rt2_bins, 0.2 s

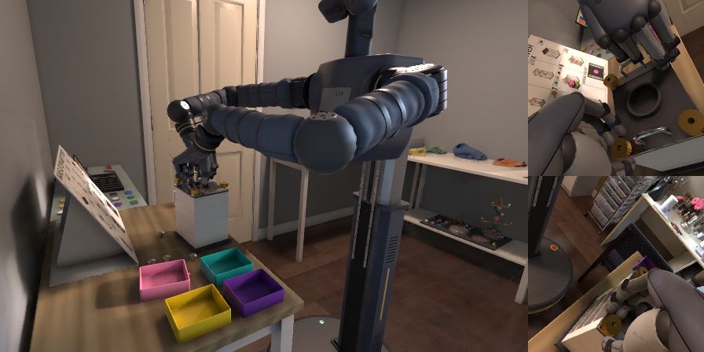R 432 -219 191, 0 0 -100, -45 89 0, 26, tips 11 26 124, 24 66 125, 6 67 125, -9 40 59, -21 39 53. L 492 -84 191, 0 0 -100, -45 89 0, 25, tips 19 -26 124, 24 -68 125, 5 -64 124, -9 -40 58, -22 -40 53. Base. Camera 649 680 437, -41 -87 -26, -91 42 3

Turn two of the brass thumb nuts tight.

0 128 128 128 128 128 135 179 130 127 128 128 129 128 128 128 128 128 128 130 128 128 130 128 128 128 128 128 135 183 126 128 128 128 129 128 129 125 129 128 128 130 127 128 131 128 128 128
